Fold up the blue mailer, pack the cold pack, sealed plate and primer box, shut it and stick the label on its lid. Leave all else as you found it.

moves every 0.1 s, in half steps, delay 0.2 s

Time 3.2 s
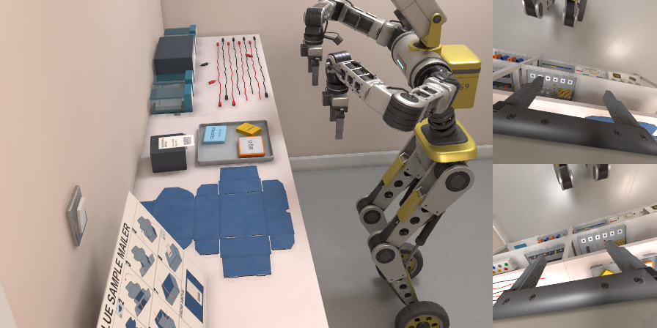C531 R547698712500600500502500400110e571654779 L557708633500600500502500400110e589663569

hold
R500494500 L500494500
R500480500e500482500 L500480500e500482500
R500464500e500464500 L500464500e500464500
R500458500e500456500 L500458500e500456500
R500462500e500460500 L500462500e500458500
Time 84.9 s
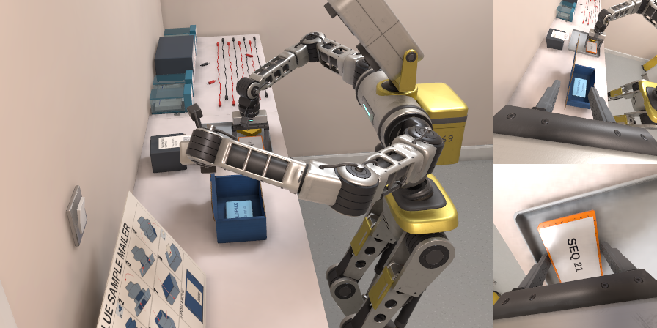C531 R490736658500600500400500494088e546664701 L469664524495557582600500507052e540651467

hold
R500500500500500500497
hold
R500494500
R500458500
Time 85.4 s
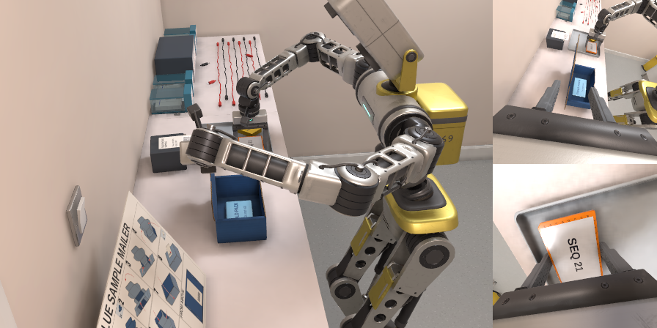C531 R490736658500600500400500494085e546664701 L469664524495557582600500507052e540651467

R499420493
R497410470e492468494
R494422445e468468481
R492446422
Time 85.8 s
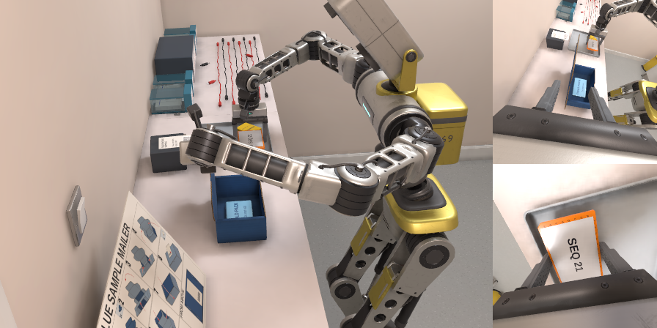C531 R490727658500600500400500494085e547663701 L469664524495557582600500507052e540651467

R491466406
R490474402
R489476401
R489478401
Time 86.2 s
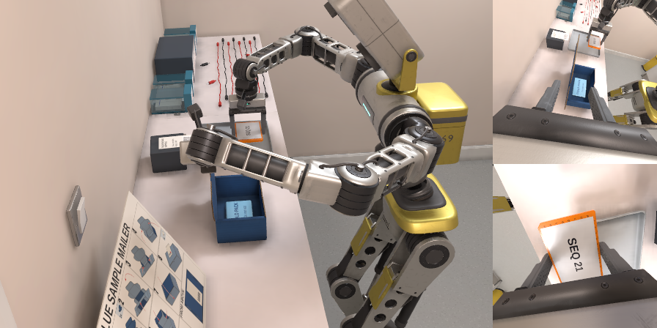C531 R489715642500600500400500494085e538657695 L469664524495557582600500507052e540651467

R490480399e441474432
R490486399
R490490399
R490496399
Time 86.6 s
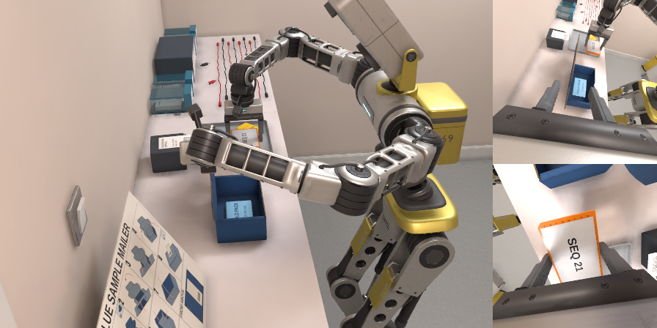C531 R486710620501600500400501494085e524653682 L469664524495557582600500507052e540651467

R491500398
R491502398
R491504398
R491504398
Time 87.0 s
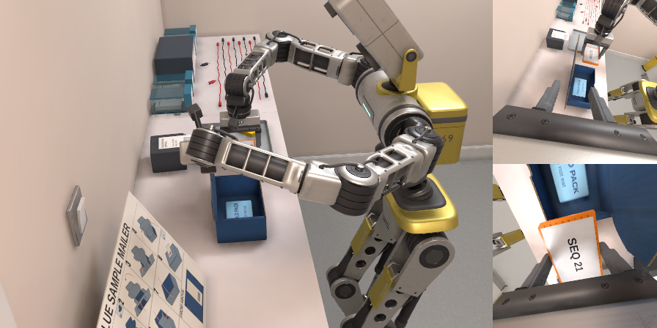C531 R484709598501600500400501494085e513651664 L469664524495557582600500507052e540651467

R493506399
R494520404
R495532414
R497524448
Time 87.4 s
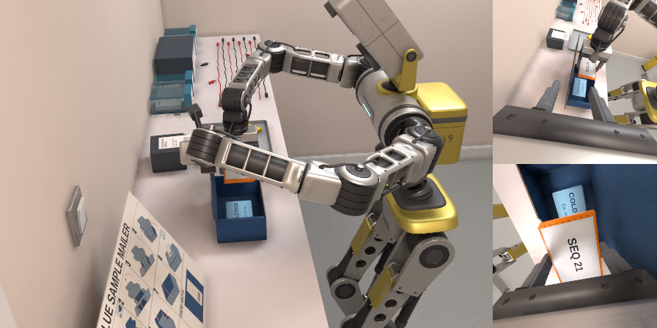C531 R482710576501600500400501494085e507651644 L469664524495557582600500507052e540651467

hold
hold
hold
R499530499
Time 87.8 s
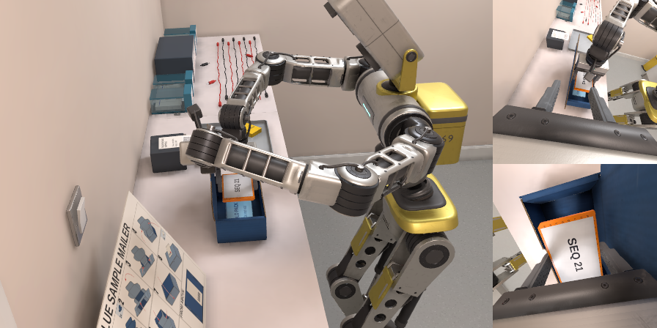C531 R482714564501600500400501494085e506654632 L469664524495557582600500507052e540651467

R499560499
R501574501
R500568500e499526496
R500552500
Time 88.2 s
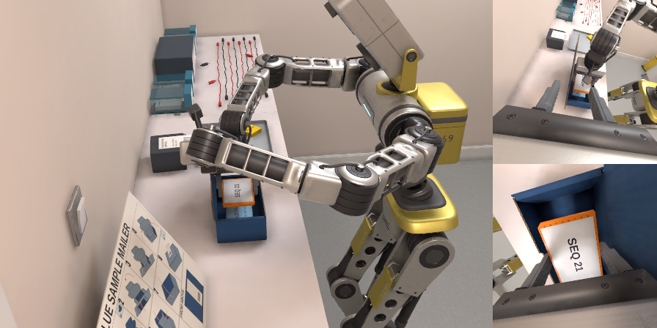C531 R482722564501600500400501494085e506660631 L469664524495557582600500507052e540651467

R500534500
R501516501
hold
R500500500
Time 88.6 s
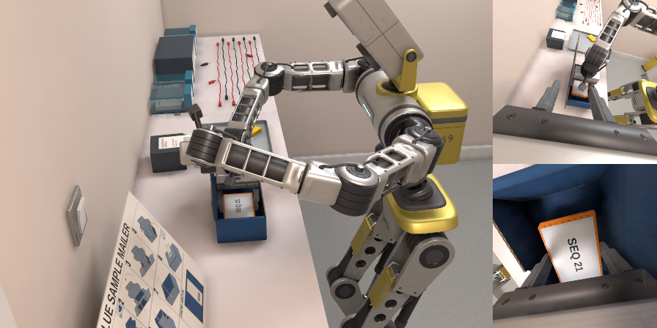C531 R482732564501600500400501494085e506663631 L469664524495557582600500507052e540651467

hold
R500500500500500500506
hold
hold
hold
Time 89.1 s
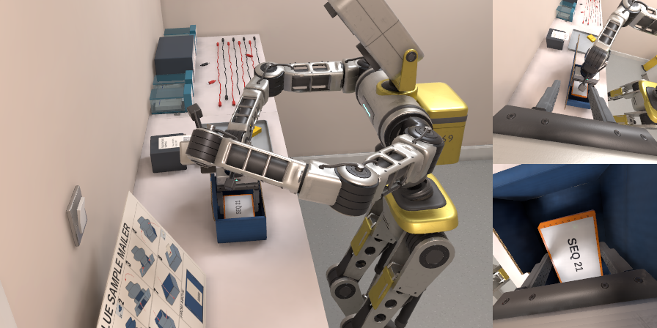C531 R482733564500600500400500494091e506663631 L469664524495557582600500507052e540651467

R500494500
R500466500
R500434500
R500420500
R500422506
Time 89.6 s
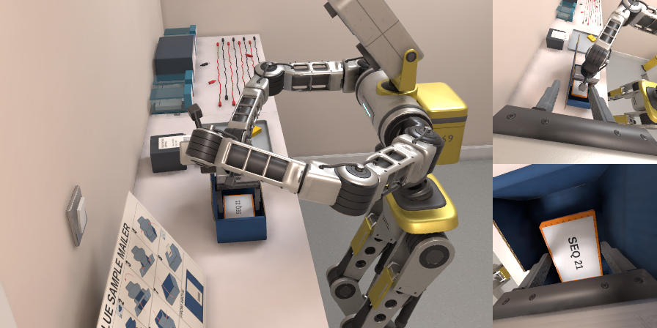C531 R482730564501600500400501494091e506661631 L468664524495557582600500507052e540651467

R499434540
R502450578
R506470599500504500500
R507484603500508500500
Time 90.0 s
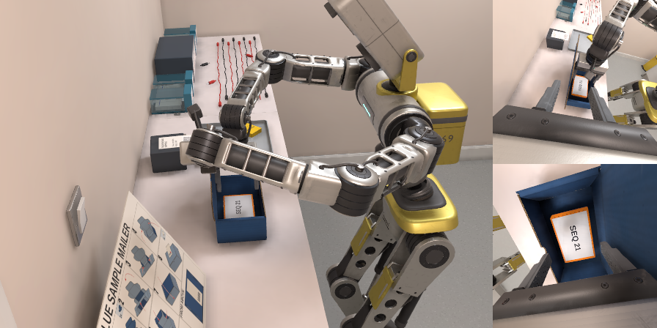C531 R482714568500600500400500494091e507653635 L469664524495557582600500507052e540651467

R508494605501512499500
R508496605501512499500
R511498605501512499500
R510498604500512500500
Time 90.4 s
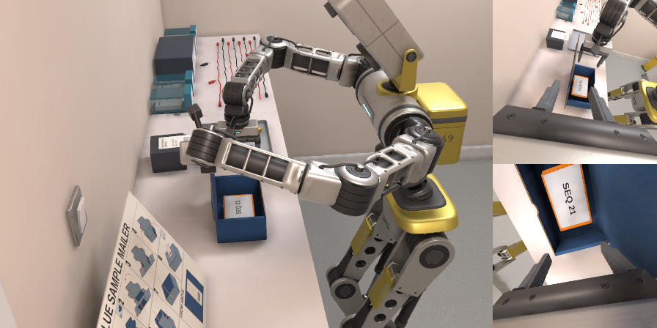C531 R483709590500600500400500499091e511651657 L469664524495557582600500506052e540651467

R508498605500514500500e549500581
R507500606501516499500e553502576
R506502605501520499500e556506571
R504504603500522500500
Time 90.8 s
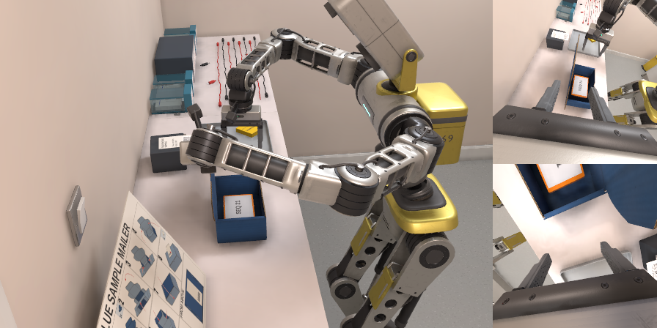C531 R485708613500600499400500509091e520651676 L469664524495557582600500506052e540651467

R506504605500522500500
R504504606501524499500
R503506605501526499500
R503506605503526500500
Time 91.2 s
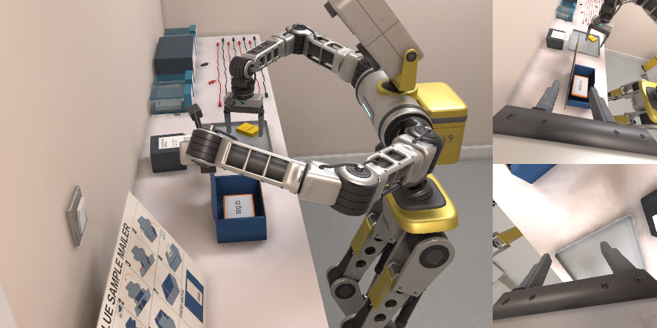C531 R487709636500600499403500524091e533654691 L469664524495557582600500507052e540651467

R506506605501524501500
R504504603500524500500
R503506605500524500500
R503508605501524499500
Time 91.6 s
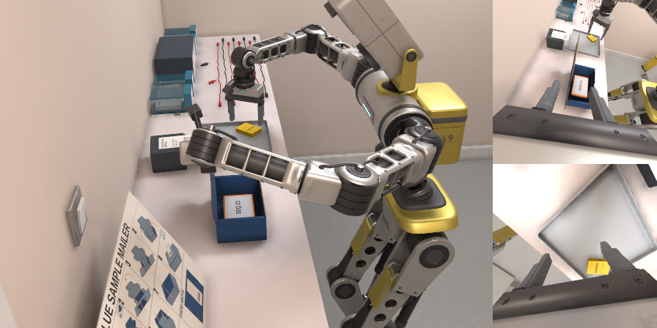C531 R488710661500600500410500544091e550658702 L469664524495557582600500507052e540651467

R504514603501524499500
R505526595500522500500
R503558564501516501500
R501580533501508501500
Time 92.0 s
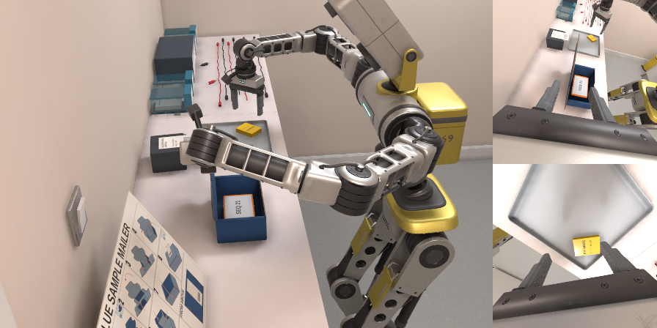C531 R489712681501600500419501558091e557661705 L469664524495557582600500507052e540651467

R500556511
R500520503
hold
hold
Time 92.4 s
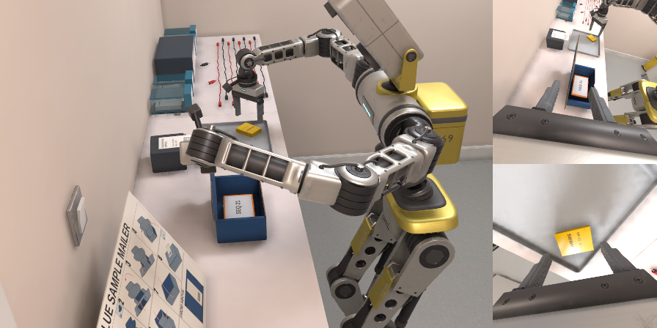C531 R489725691500600500423500564091e559663706 L468664524495557582600500507052e540651467

R499500499500472500478
R499500499500442500500e497494497
R499500499500430500500
R499498499500430500500
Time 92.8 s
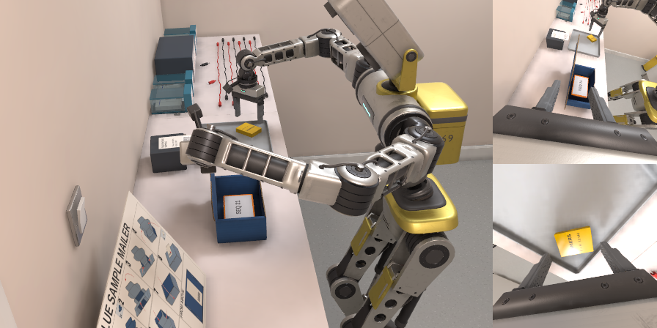C531 R489725691500600500418500558089e559664706 L469664524495557582600500507052e540651467

R500500500500430500500
R500500500500430500500
R500500500500430500500
R499500499500430500500
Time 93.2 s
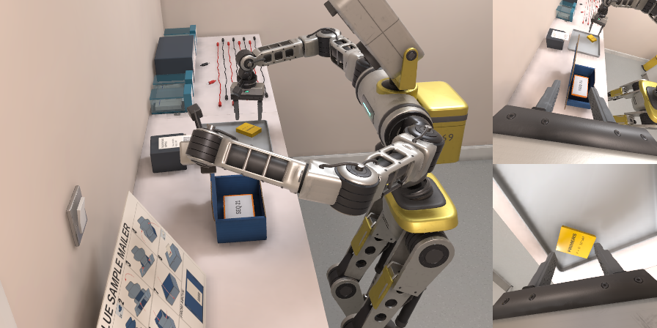C531 R489725690500600500400500509069e559663706 L469664524495557582600500506052e540651467

R500500500500430500500
R500500500500430500500
R500500500500430500500
R499500499500434500500
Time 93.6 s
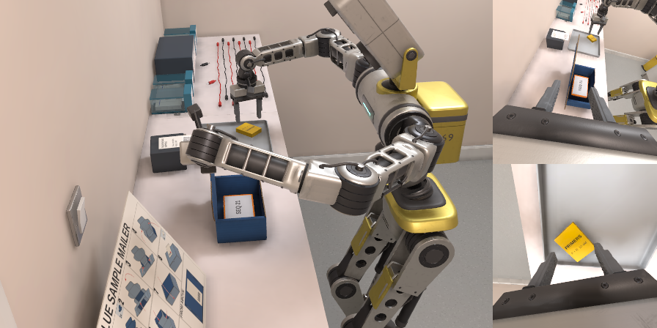C531 R489725690500600500409500458069e559663706 L469664524495557582600500507052e540651467

R500500500500460500500
R501500499500486500500
hold
R500500500
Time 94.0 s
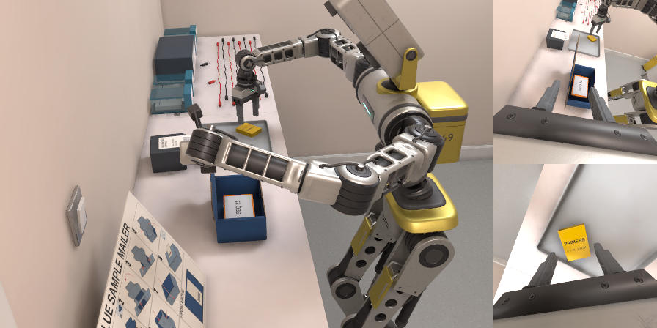C531 R489725690500600500436500423069e559663706 L469664524495557582600500507052e540651467

R499504501
R497528500
R496552498
R497554500
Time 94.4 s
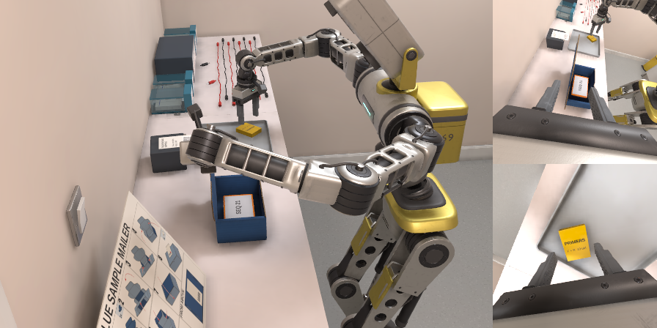C531 R489725690500600500437500423069e559663706 L469664524495557582600500507052e540651467

R499540501
R500522500
hold
hold
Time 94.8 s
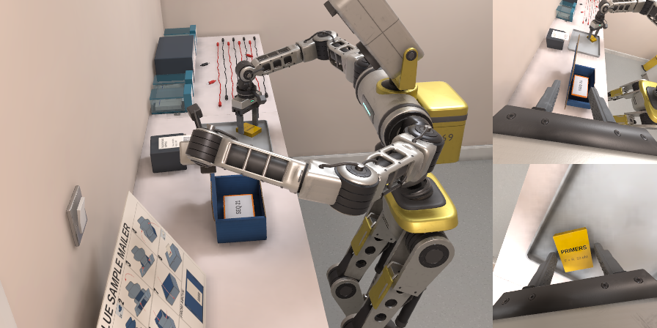C531 R488735690500600500436500423069e557665705 L469664524495557582600500507052e540651467

hold
R500500500500500500497
hold
R500500500500500500497
hold
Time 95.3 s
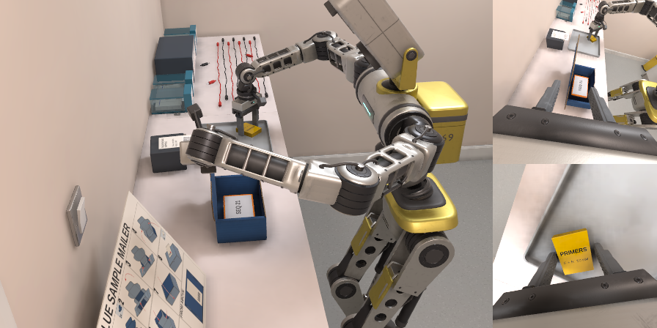C531 R488736690500600500436500423066e557665705 L469664524495557582600500507052e540651467

R500500500500500500497
hold
R500500500500500500497
hold
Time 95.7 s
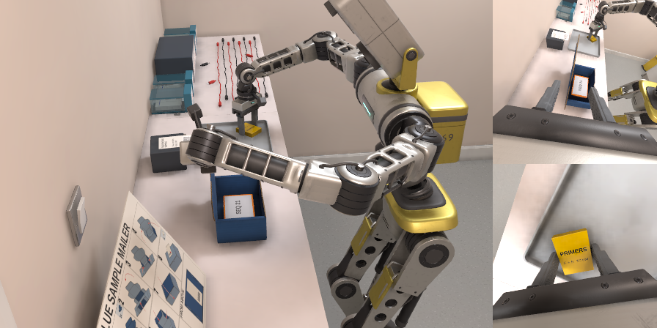C531 R488736690500600500436500423060e557665705 L469664524495557582600500507052e540651467

R500500500500500500497
hold
R500500500500500500497
hold
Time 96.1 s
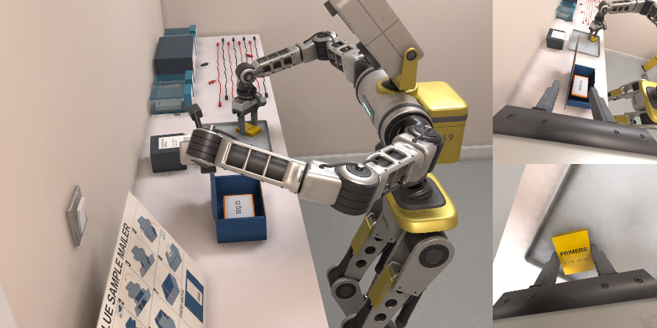C531 R488736690500600500436500423054e557665705 L469664524495557582600500507052e540651467

R500474500
R500430497
R499410479500504500500
R500420448500508500500
R498444419500512500500
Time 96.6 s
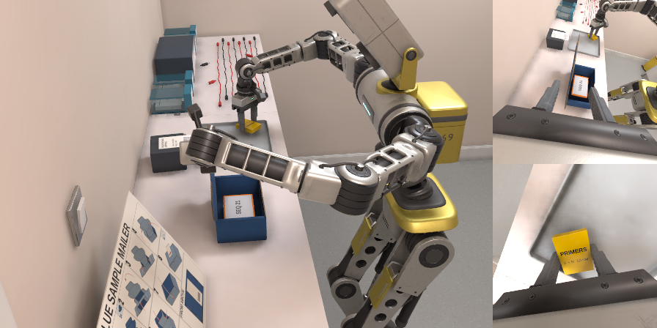C531 R488730690500600500436500423054e558664705 L468664524495557582600500507052e540651467

R496466402500516500500
R496480394499518499500e454488480
R496484391499518499500e447484476
R496484391500516500500
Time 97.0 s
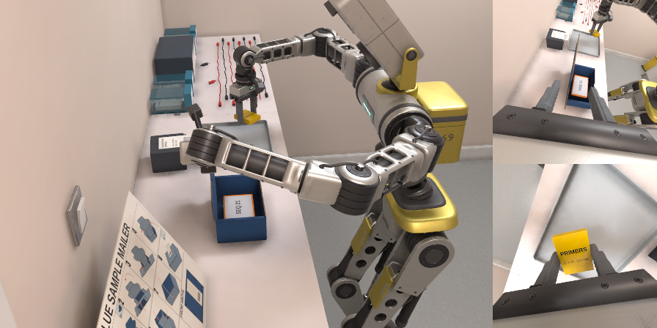C531 R488717674499600500430500429054e554662704 L469664524495557582600500507052e540651467

R497486392500516500500
R497486392500518500500
R497484392499518499500
R497484392499518499500e436484447
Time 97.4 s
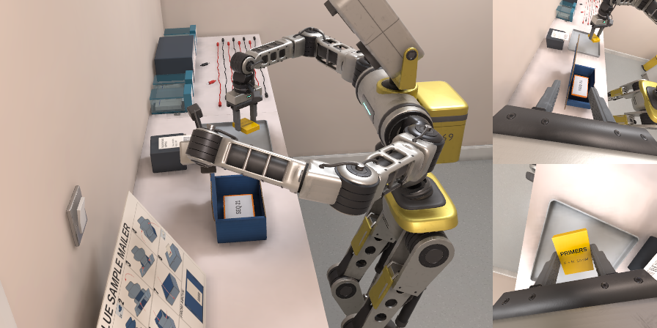C531 R487713651500600500422500438054e541659698 L469664524495557582600500507052e540651467

R497486392500518500500e437480439
R496488394500520500500
R494492392499522501500
R493496391499522501500
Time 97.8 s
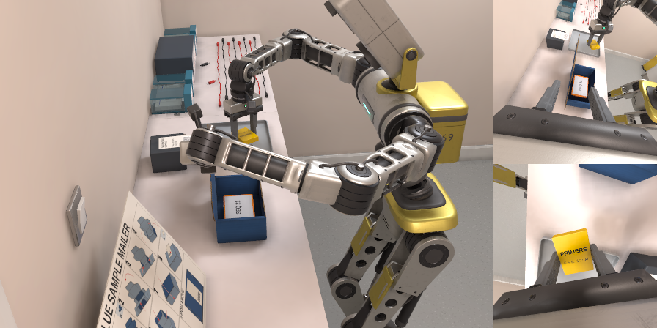C531 R486710627500600501414501449054e527656686 L469664524495557582600500507052e540651467

R492498392500524500500
R492500392500528500500
R492502392499528501500
R490504391499528501500
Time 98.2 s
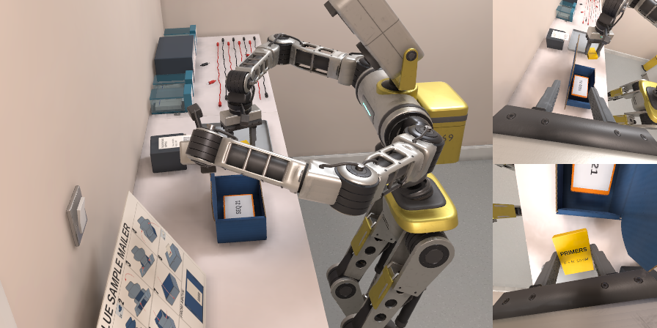C531 R485709604500600501406501465054e515655669 L469664524495557582600500507052e540651467

R489504392499528501500e476494402
R492512395500524500500e483500401
R494528401500516500500e490508402 L500500500
R496530424499508501500e495516425
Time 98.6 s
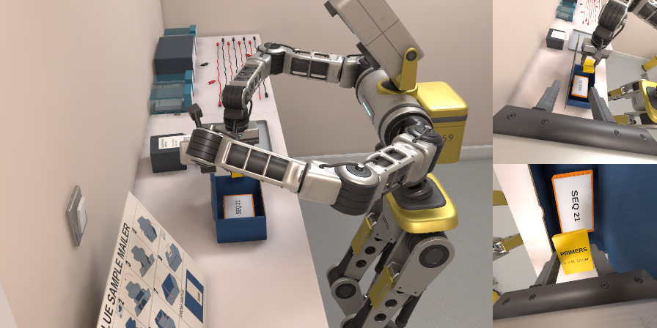C531 R483709580500600500401500485054e508654647 L469664524495557582600500507052e540651467

R497516465499504501500
hold
R500500503
hold
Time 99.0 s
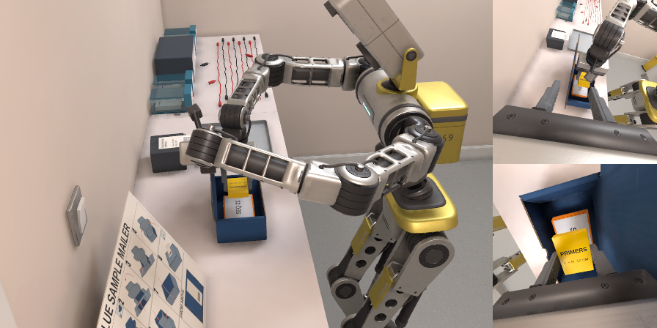C531 R482714564500600500400501494054e506656632 L468664524495557582600500507052e540651467

hold
R500522500
R500544500
R500554500
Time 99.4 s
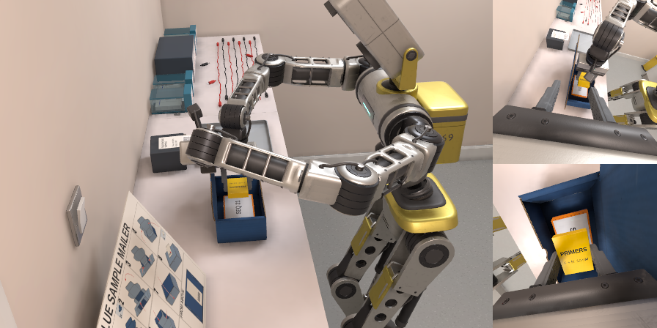C531 R482714564500600500400500494054e506657632 L469664524495557582600500507052e540651467

R500550500
R501542501
R500530500
R500516500
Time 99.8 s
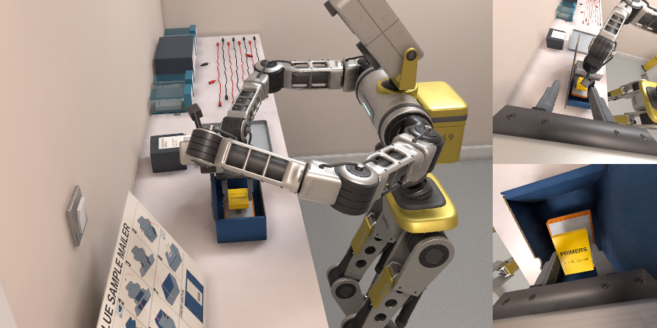C531 R482725564500600500400500494054e506663632 L469664524495557582600500507052e540651467

hold
hold
hold
R500500500500500500512
hold
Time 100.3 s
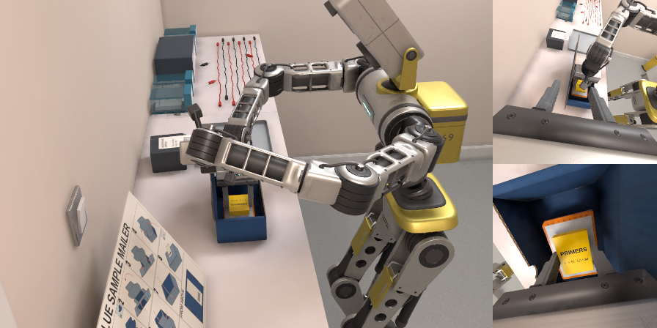C531 R482729564500600500400500494054e506664631 L469664524495557582600500507052e540651467

hold
hold
R500486500
R500462500
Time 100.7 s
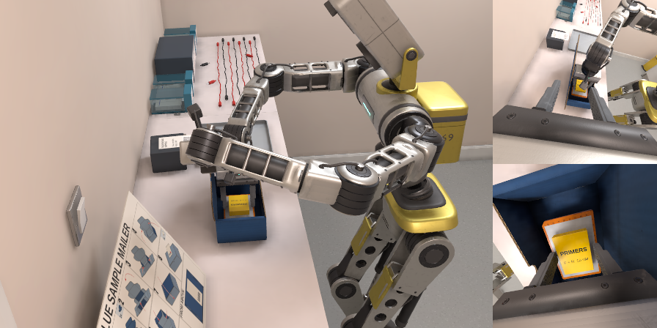C531 R482729564500600500400500494066e506664632 L469664524495557582600500507052e540651467

R500442500
R500438500
R500438517
R502440548
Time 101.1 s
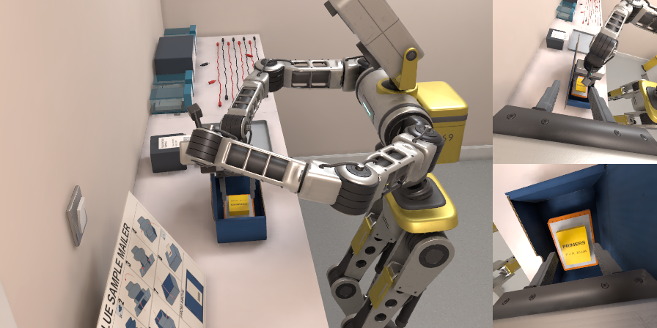C531 R482718564500600500400500494066e506658632 L469664524495557582600500507052e540651467

R501442571494500500500
R495444576486500500500
R489448576479500498500
R488450575476500498500
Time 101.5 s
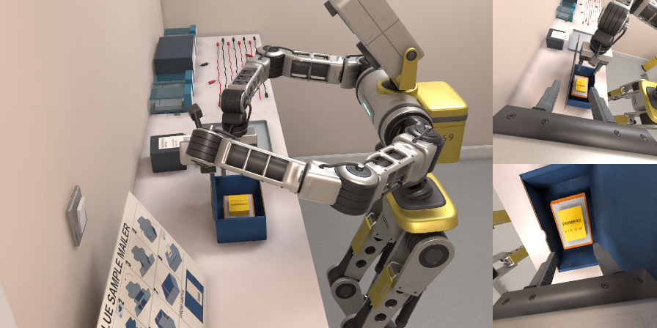C531 R482707575500600497400500494066e507654642 L469664524495557582600500506052e540651467

R485450575475500496500
R485450575472500496500
R480452572472500496500 L497514520
R469456566470500498500 L491536555
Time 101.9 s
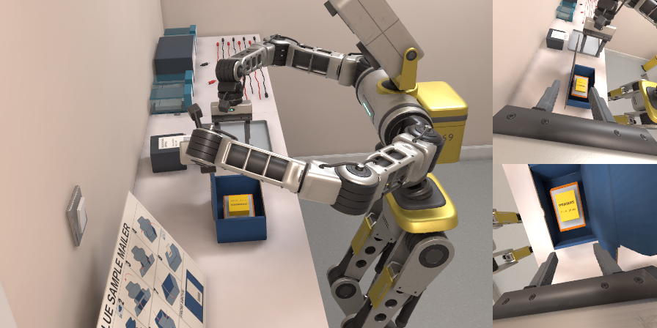C531 R479695592501598478400500494066e512653663 L469664524495557582600500507052e540651467

R448468550470500498500 L491540561
R421486528470500498500 L495522532
R430496508477500499500e486510483
R466502499e492500488
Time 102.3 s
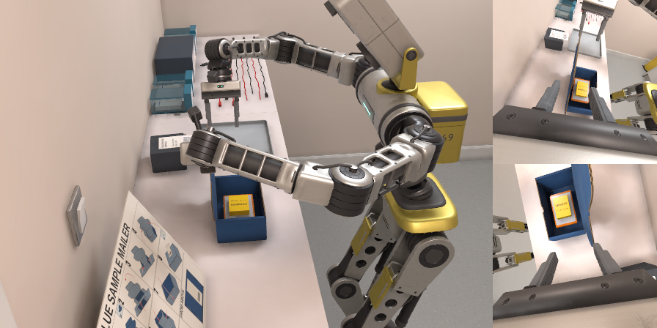C531 R470687604503590457400500494066e519656676 L467670534495557582600500506052e538653469

hold
R500500500500500500500 L503500500
hold
hold
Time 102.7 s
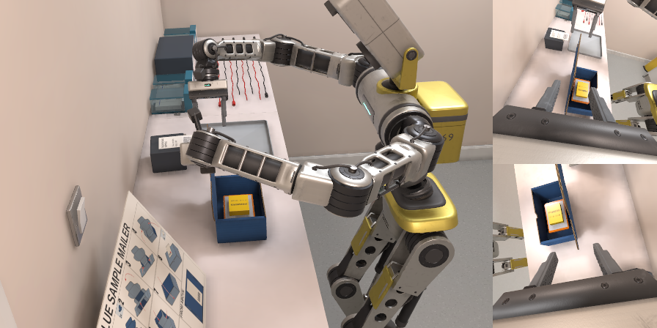C531 R463687605503587450400500494066e517657674 L467670534495557582600500506052e538653469

R499530482501500499464 L494522531499500499484
R498558463500500497500 L490544559499500496500
R500564462 L490550568
R501550472 L494540555
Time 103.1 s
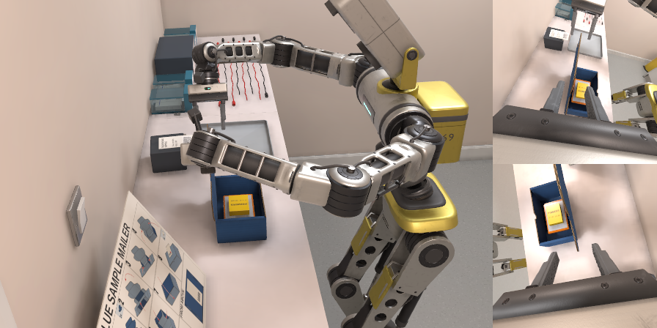C531 R463691602504587450400501493046e517658673 L467674538495558582600499506036e537654469

R503528483500500500500 L501520533
hold
L500500500
hold
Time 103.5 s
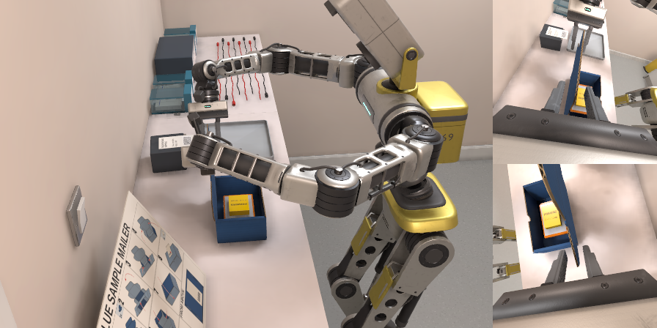C531 R463700597505587450400502493030e515663670 L466681548496558581600498506036e533657473

R500498500500500500470 L500500500500500500464
hold
hold
hold
L500500500500500506500
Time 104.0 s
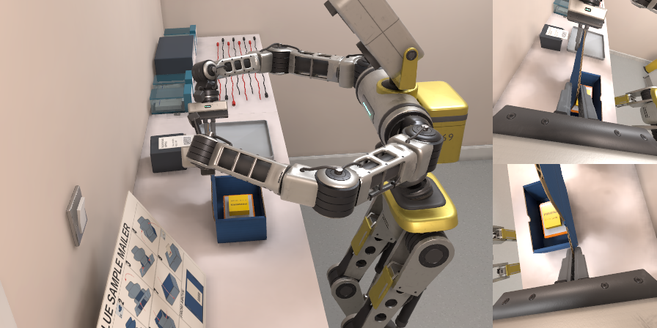C531 R463700597505587450400502493002e515663670 L466681548496558582600498506002e533657473

L506502500498500527500
R500500500 L514502500497500552500e549506453
L521508499495500573500e568508441
L523512501495500588500
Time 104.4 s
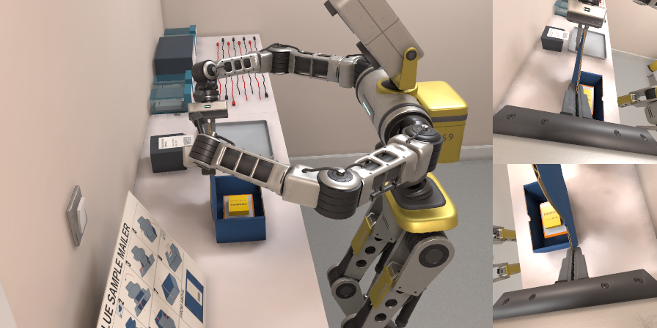C531 R463700597505587450400502494002e515663670 L466681548491558581600506506002e535657471

L521520499495500596500
L521522499493500597500
L516520499494500578500
L507516499496500554500
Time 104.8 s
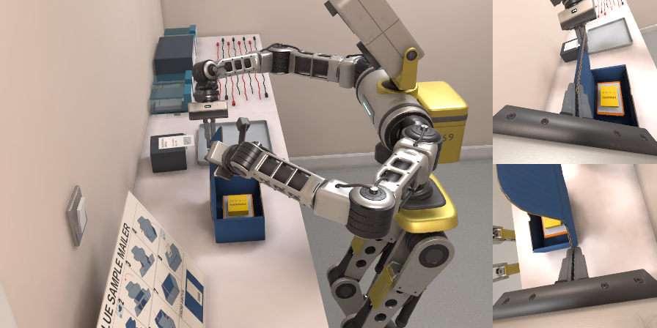C531 R463700597504587450400501494002e515663670 L471682548458544579577564505002e550661459

L503516500496500545500
L503514500497500544500
L503514500497500541500
L501512501498500538500
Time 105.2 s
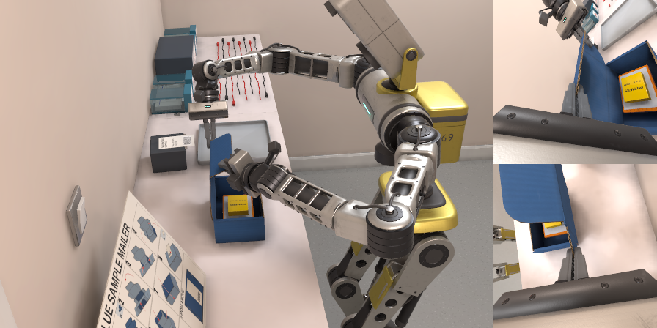C531 R463700597504587450400501494002e515663670 L474686548442522578539592502002e557669455

L501512501498500535500
L500510500498500532500
L499510501498500532500
L499510501499500534500
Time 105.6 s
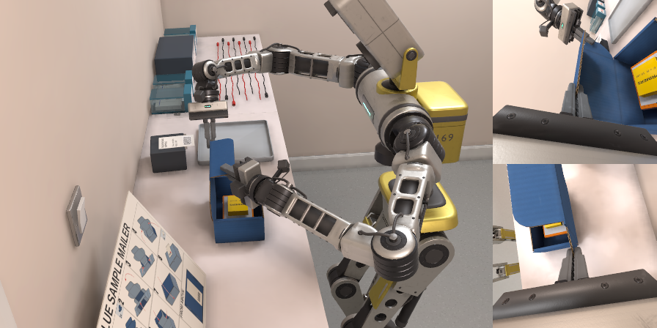C531 R463700597504587450400501494002e515663670 L474688548438506578511599500002e562685457

L500510500498500530500
L500508500499498523500
L499506501499498520500
L497504503499500520500
